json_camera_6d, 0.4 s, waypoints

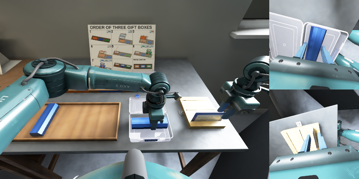R 356 94 481, 0 73 68, 2 68 -73, 24. L 77 137 515, 2 73 68, 2 68 -73, 48. Base. Head 0 43. Camera 477, 0 -73 -68
{"right": {"position": [0.356, 0.094, 0.481], "rotation": [1.000, -0.015, 0.010, 0.017, 0.681, -0.732], "gripper": 0.024}, "left": {"position": [0.077, 0.137, 0.515], "rotation": [1.000, -0.029, 0.006, 0.024, 0.679, -0.734], "gripper": 0.048}, "base": [0.000, 0.000, 0.000], "head": [-0.001, 0.750]}

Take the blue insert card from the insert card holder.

{"right": {"position": [0.356, 0.094, 0.481], "rotation": [1.000, -0.015, 0.010, 0.017, 0.681, -0.732], "gripper": 0.017}, "left": {"position": [0.077, 0.137, 0.515], "rotation": [1.000, -0.030, 0.005, 0.025, 0.679, -0.734], "gripper": 0.048}, "base": [0.000, 0.000, 0.000], "head": [0.000, 0.749]}
